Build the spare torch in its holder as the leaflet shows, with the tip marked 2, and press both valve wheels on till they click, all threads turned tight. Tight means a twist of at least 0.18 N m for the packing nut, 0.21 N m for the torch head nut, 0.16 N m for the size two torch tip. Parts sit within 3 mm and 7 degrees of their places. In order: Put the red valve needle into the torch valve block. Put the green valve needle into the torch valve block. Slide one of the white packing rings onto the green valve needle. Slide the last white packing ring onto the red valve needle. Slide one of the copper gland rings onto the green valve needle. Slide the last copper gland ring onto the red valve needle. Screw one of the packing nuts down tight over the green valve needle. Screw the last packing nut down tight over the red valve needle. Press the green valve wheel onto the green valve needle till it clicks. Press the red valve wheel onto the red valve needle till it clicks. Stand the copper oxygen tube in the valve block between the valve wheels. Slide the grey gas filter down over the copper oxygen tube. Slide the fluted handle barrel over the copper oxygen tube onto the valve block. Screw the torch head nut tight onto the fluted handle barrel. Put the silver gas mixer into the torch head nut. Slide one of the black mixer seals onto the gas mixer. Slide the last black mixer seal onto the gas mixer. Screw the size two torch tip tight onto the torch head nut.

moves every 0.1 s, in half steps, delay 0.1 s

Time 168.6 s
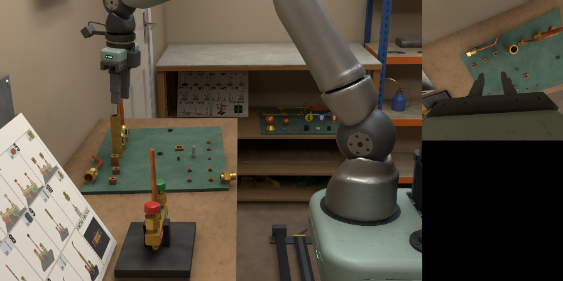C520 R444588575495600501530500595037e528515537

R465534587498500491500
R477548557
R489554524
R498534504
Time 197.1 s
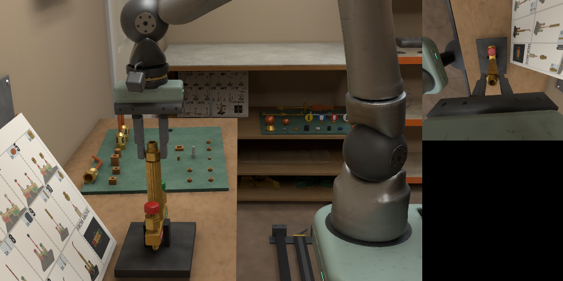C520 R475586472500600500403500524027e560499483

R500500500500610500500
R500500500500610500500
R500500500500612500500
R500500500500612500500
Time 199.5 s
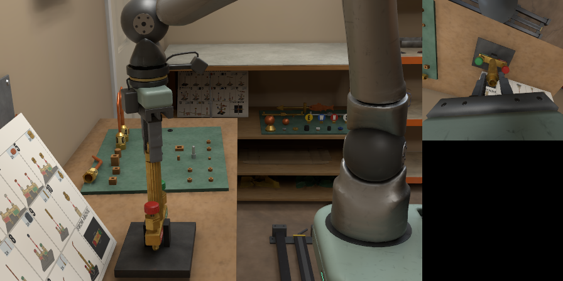C520 R475586472500600500550500413038e560499478

R500500500500384500500
R500500500500384500500
R500500500500382500500
R500500500500382500500
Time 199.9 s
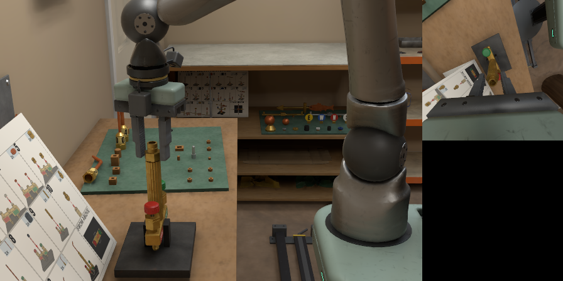C520 R475586472500600500599500484035e560499480

R500500500500384500500
R500500500500384500500
R500500500500382500500
R500500500500382500500
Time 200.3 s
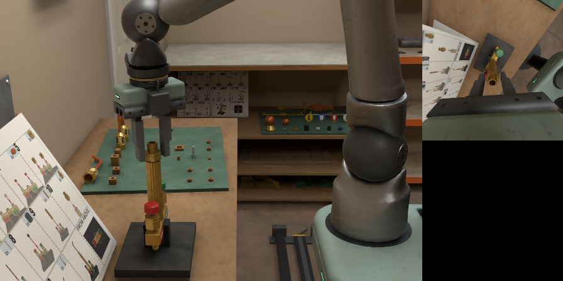C520 R475586472500600500574500567035e560499482

R500500500500382500500
R500500500502382499500
R500500500502382499500
R499500498500382500500
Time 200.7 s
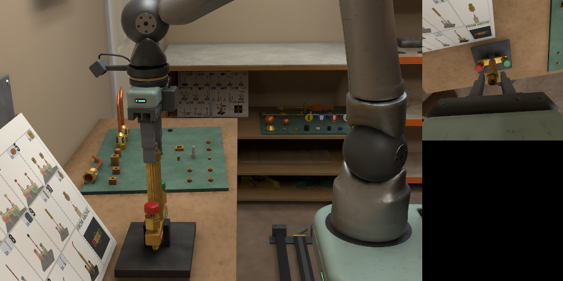C520 R475586472500600500493500600035e560499483

R500500500500384500500
R500500500500384500500
R500500500500382500500e499500496
R500500500500382500500
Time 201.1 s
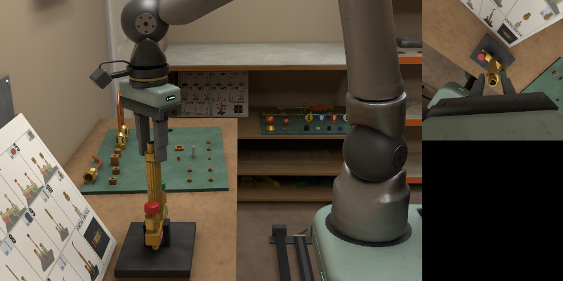C520 R475586473500600500418500557035e560498483

R499500498500382500500
R498500501500382500500
R500500500500382500500
R500500500500382500500
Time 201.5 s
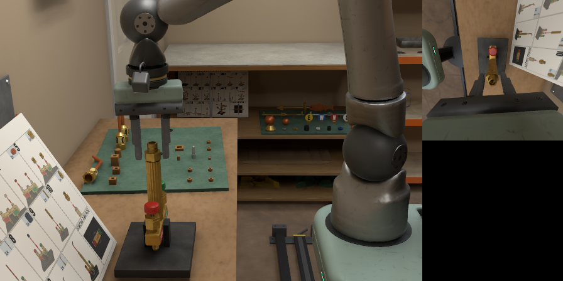C520 R474586472500600500404500471035e559498484

R500500500500382500500
R500500500500400500465
R501500502500484500500
R500500500500570500500
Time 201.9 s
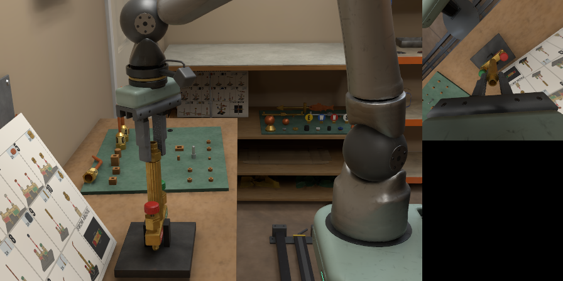C520 R475586472500600500429500430027e559498484

R500500500500610500500
R500500500500618500500
R500500500500618500500
R500500500500618500500
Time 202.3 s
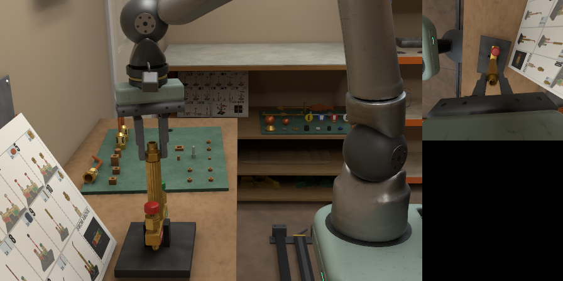C520 R475586472500600500400500500027e559498484

R500500500500618500500e502502490
R500500500500618500500
R500500500500618500500
R500500500500618500500
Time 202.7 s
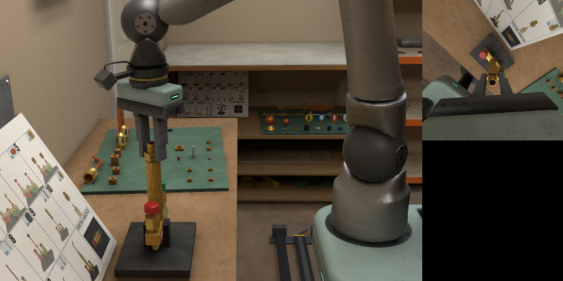C520 R475586472500600500438500578027e560499483

R500500500500618500500
R500500500500618500500
R500500500500618500500
R500500500500618500500
